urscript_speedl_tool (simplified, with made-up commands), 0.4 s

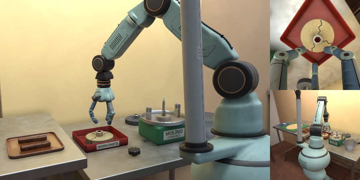R -133 341 1141, 0 100 0, -68 0 74, 54, tips 0 -35 146, 30 18 146, -30 17 146. Base. Camera 1232, 0 18 98, 100 -1 0

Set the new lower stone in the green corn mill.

speedl(in_tool([-0.215, 0.072, -0.022, 0.00, 0.00, 0.00]), a=5)
rq_move(156)
set_thumb([0.000, 0.000, 0.000])
set_index([0.000, 0.000, 0.000])
set_middle([0.000, 0.000, 0.000])
set_base([0.000, 0.000, 0.000])
